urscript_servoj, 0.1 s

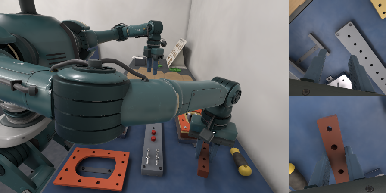R joints 90 23 -100 64 -85 81 -32, 582 -154 855, 0 0 -100, -96 30 0, 25. L joints 100 64 -89 113 -82 98 -93, 408 287 977, 0 0 -100, 61 -79 0, 40. Torso joints 338. Base. Camera 416 -497 1202, -5 90 -43, 100 7 4
servoj([1.5698, 0.4011, -1.7478, 1.1132, -1.4916, 1.4076, -0.5654]) # right
rq_move(196) # right
servoj([1.7516, 1.1228, -1.5490, 1.9753, -1.4239, 1.7080, -1.6219]) # left
rq_move(163) # left
set_torso([0.338])
set_base([0.000, 0.000, 0.0000])

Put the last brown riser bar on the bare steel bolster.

servoj([1.6179, 0.4146, -1.7399, 1.2581, -1.4835, 1.4376, -0.2707]) # right
rq_move(255) # right
